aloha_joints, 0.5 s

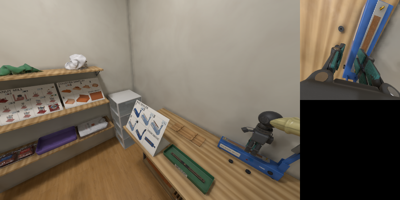R joints 110 45 61 90 104 76 -31, 825 -293 137, 1 0 -100, 95 -32 1, 38. Torso joints 608. Camera 130 45 688, 78 45 -43, 50 -87 0
[1.927, 0.783, 1.064, 1.578, 1.819, 1.325, -0.539, 0.34, 0.608]

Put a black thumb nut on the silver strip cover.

[1.918, 0.876, 1.012, 1.751, 1.740, 1.261, -0.453, 0.32, 0.607]
